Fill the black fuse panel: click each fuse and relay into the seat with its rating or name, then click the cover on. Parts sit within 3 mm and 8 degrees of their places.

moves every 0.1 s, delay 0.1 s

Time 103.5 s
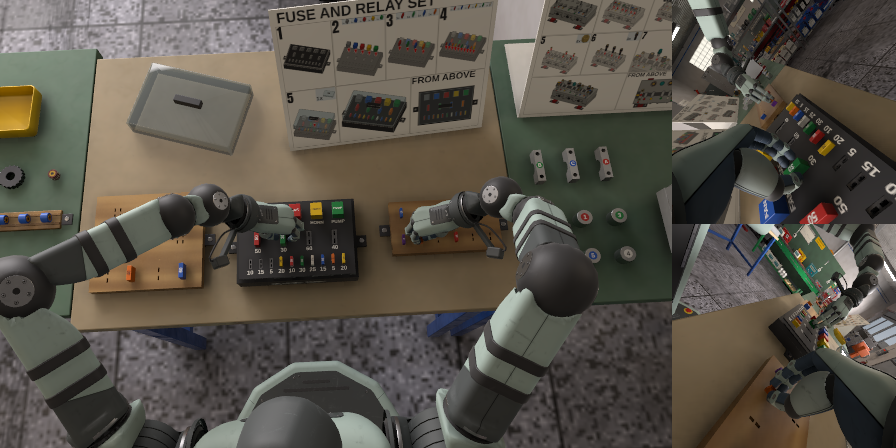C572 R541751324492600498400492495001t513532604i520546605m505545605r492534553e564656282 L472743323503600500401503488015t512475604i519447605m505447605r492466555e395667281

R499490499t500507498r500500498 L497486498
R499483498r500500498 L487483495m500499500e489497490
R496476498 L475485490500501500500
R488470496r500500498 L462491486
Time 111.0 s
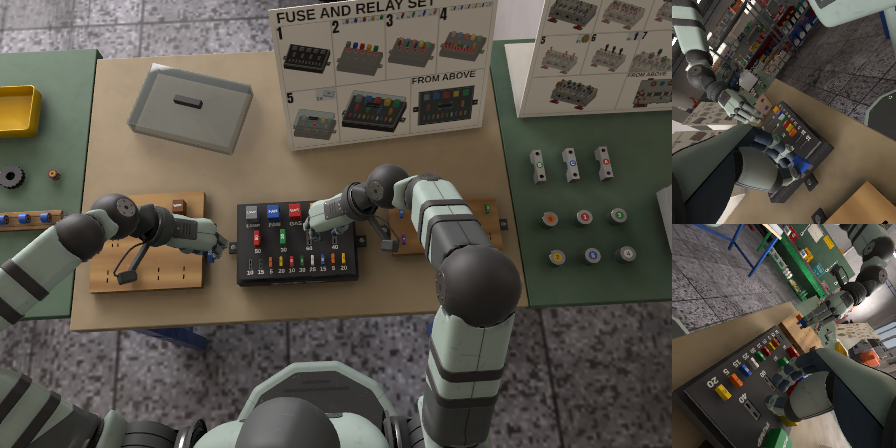C572 R497736324496600499401496491014t512526605i520553605m505553605r492534555e538645279 L442731313504600499400503494004t513468605i520451605m506451605r492465548e374665258

R548499518500501501500 L550499511r500499499
R548499518500501501500 L550499511
R547500518500502502500 L550499511
R544506517499502502500 L549500512
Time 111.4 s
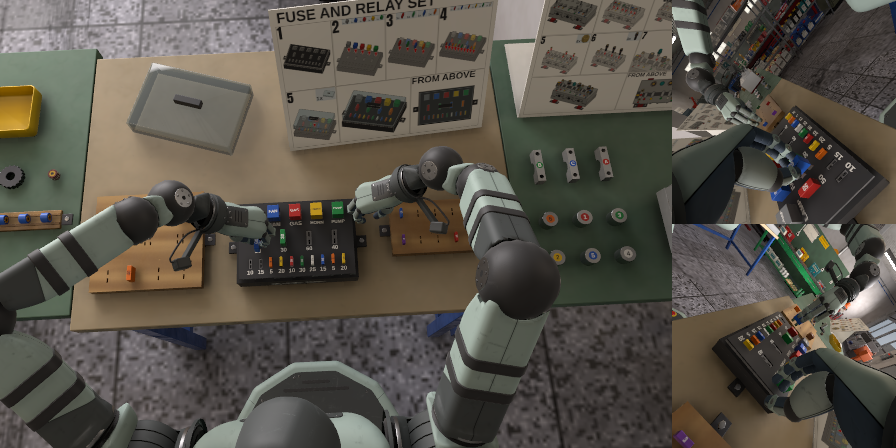C572 R517736332495600499400494493014t512526605i520553605m505553605r492534555e551649281 L463731318503600499400503494004t513468605i520451605m506451605r492464547e387663271

R538512514 L546503511e534504526
R526518510500501501500 L537508508e528508522
R513519505 L527512506
R504512501 L515514503
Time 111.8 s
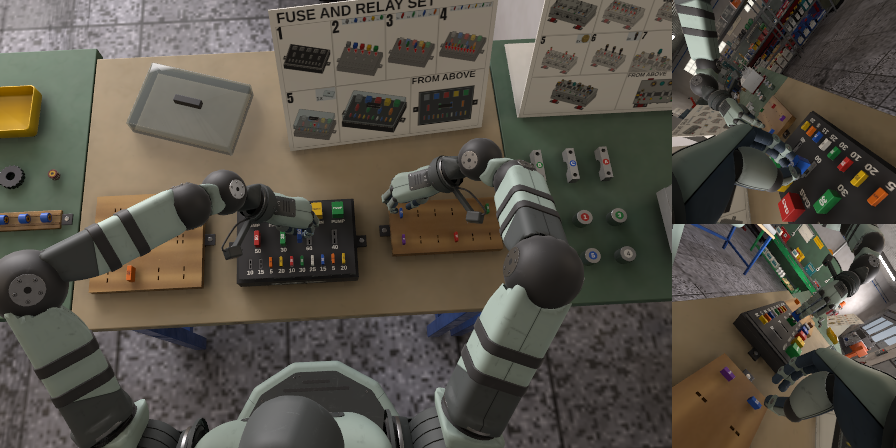C572 R531742337492600498400492495014t512526605i520553605m505553605r492534555e561657285 L481734323503600499400503494004t513468605i520451605m506451605r492464547e401663282

L506513500
R498499498 L500508498
hold
hold
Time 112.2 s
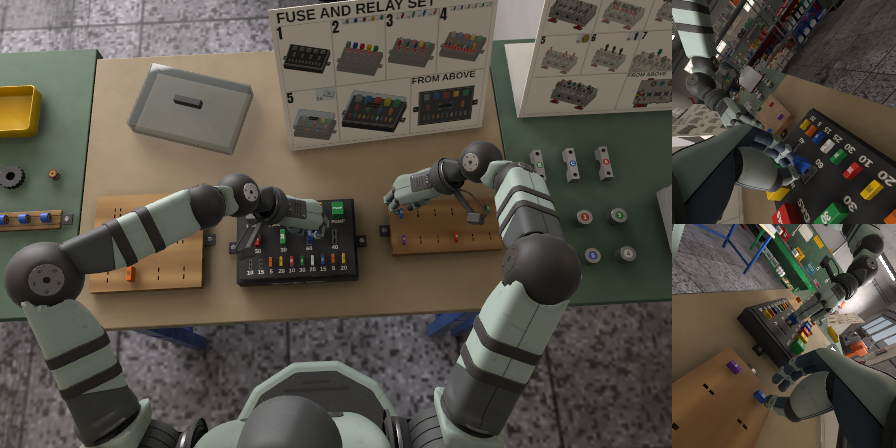C572 R532744337492600498400492495014t512526605i520553605m505553605r492534555e562659286 L484738324504600499400503494004t513468605i520451605m506451605r492464547e405666285

hold
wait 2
R498499499
R497499498 L498499499
hold
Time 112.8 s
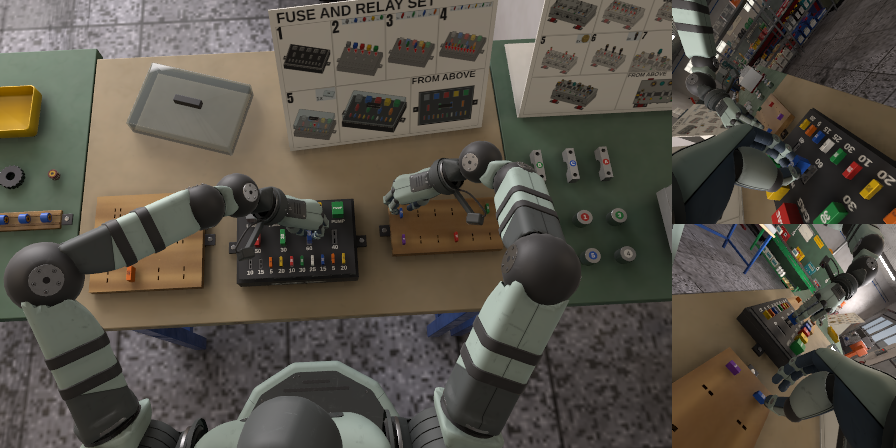C572 R532744338492600498400492495014t512526605i520553605m505553605r492534555e561659286 L484738324504600499400504494004t513468605i520451605m506451605r492464547e404666285

hold
hold
R500502499 L499501499500499499500
R500505499 L498503500501499498500
R500506499 L498505500
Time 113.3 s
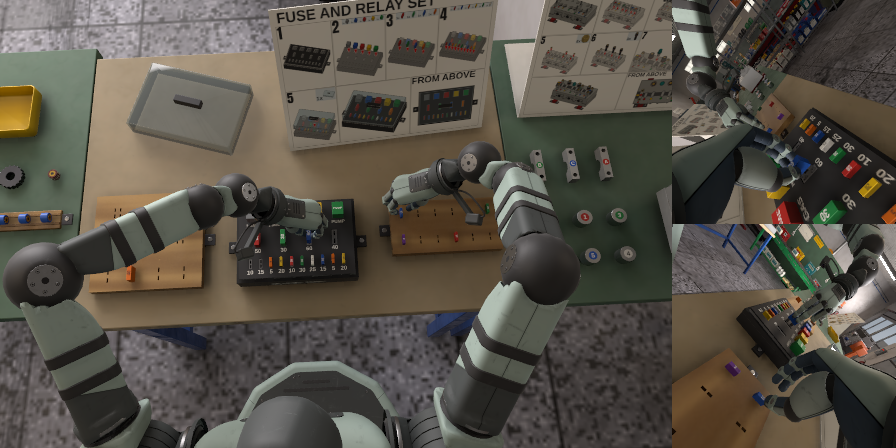C572 R531744337492600498400492495014t512526605i520553605m505553605r492534555e561659286 L484738324504600499400504494004t513468605i520451605m506451605r492464547e404666285

R500505499 L499506499
R500503499
hold
L499500499
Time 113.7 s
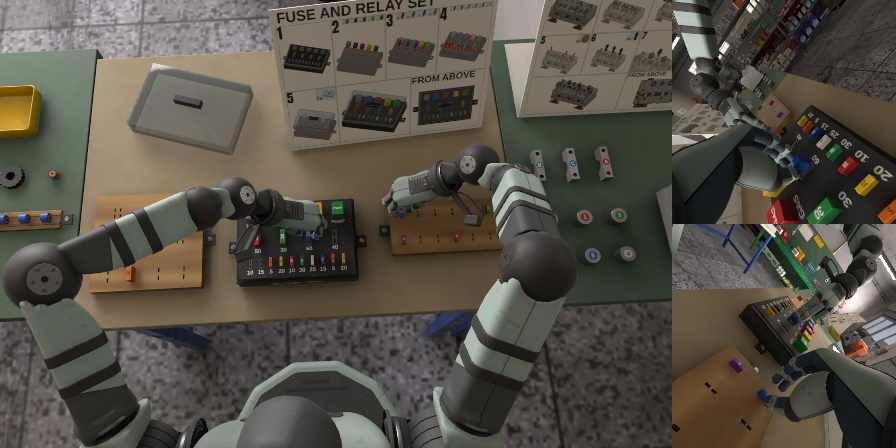C572 R532747337492600498400492495014t512526605i520553605m505553605r492534555e561661287 L484740324505600500400505493004t513468605i520451605m506451605r492464547e403667285

R499499499
L499501499t503482493i498508497m499510495
R499502499 L499504499t504476489i497512495m498513493
R499505499 L499507499t504475488
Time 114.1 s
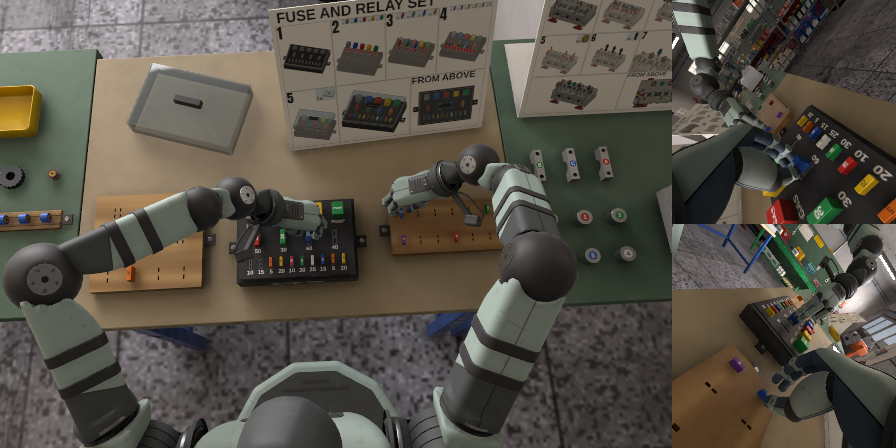C572 R532747338492600498400492495014t512526605i520553605m505553605r492534555e561661287 L484741324505600500400505494004t513468605i520452605m506452605r492464547e403667285

R499506499 L498509498m499513493
R500506500500501500500 L498510498
R500505500 L498511499
R500505499 L497512499
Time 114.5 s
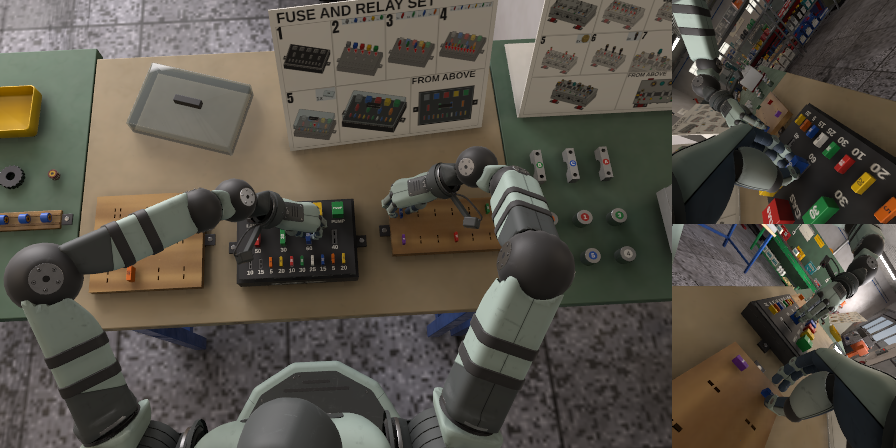C572 R531749337492600498400492495014t512526605i520553605m505553605r492534555e561662288 L483742324506600501400506494003t512468604i519452605m504452605r492464547e403668286

R499504499 L497511498
hold
R499499500
hold
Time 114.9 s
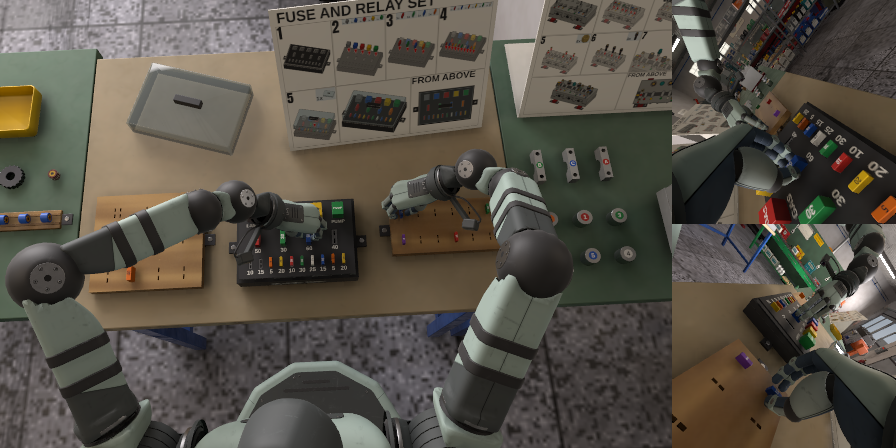C572 R531751337492600498400492496014t512526605i520553605m505553605r492534555e561663289 L483743324506600501400506494003t512467604i519452605m504452605r492464547e403669286

L498507499t503481493i499509497m500510496
L499502499t501493498i500503499m500504499
R500499500t500503500i500498500m500499500 L500497499t500501500i500499500m500499500
Rt500506500i500495500m500496500
Ri500495500m500496500 L500498499i500499500
